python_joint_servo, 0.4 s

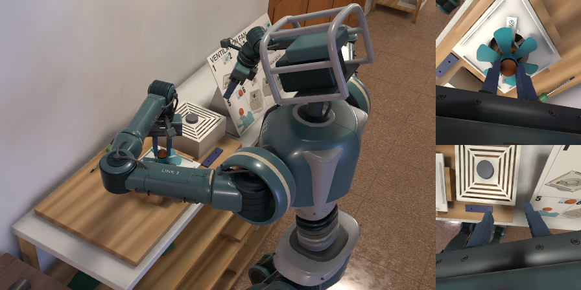R joints 100 67 -85 128 -92 83 41, 411 -227 215, 33 13 -93, 36 -93 0, 52. L joints 87 28 -83 101 -92 96 -154, 439 74 141, 1 -1 -100, 74 68 0, 26. Torso joints 418. Base. Camera -382 1054 1220, 42 -65 -63, -81 -58 6
right.servo_j([1.745, 1.167, -1.478, 2.234, -1.599, 1.452, 0.715])
right.gripper.move(0.052)
left.servo_j([1.510, 0.481, -1.447, 1.767, -1.608, 1.669, -2.689])
left.gripper.move(0.026)
torso.move(0.418)
base.move(0.000, 0.000, 0.000)

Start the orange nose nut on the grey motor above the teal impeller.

right.servo_j([1.744, 1.166, -1.479, 2.233, -1.599, 1.452, 0.715])
left.servo_j([1.511, 0.479, -1.450, 1.762, -1.608, 1.668, -2.900])
left.gripper.move(0.023)
